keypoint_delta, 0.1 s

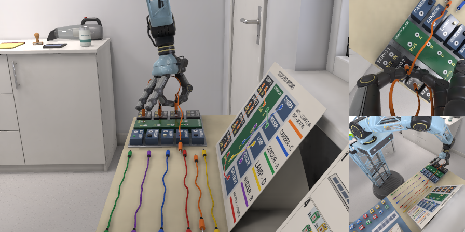R -5 396 1250, 14 96 -23, -83 -2 -56, 3, tips 0 -14 158, 30 123 159, 0 12 162, -30 126 156. Base. Camera 463, -1 33 94, 100 2 0

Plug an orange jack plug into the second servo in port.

R501502500494500498502501503t500517488i500503497m500471478r500500500 B500500500
